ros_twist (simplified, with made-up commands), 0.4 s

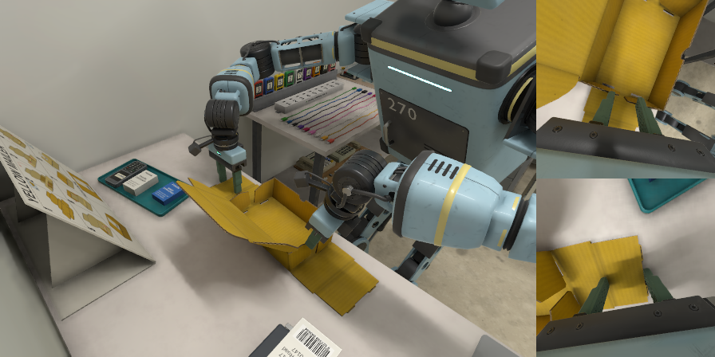R 531 -227 815, -1 7 -100, 18 -98 -7, 61. L 475 94 871, 4 -32 -95, -95 -31 7, 37. Base. Camera 817 442 1380, -42 -68 -60, -86 51 3

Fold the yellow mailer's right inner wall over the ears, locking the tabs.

right_twist: {linear: {x: -0.004, y: 0.029, z: 0.082}, angular: {x: 0.08, y: 0.02, z: -0.02}}
right_gripper: {position: 0.060}
left_twist: {linear: {x: 0.000, y: 0.000, z: 0.000}, angular: {x: 0.00, y: 0.00, z: 0.00}}
left_gripper: {position: 0.039}
cmd_vel: {linear: {x: 0.000, y: 0.000}, angular: {z: 0.000}}
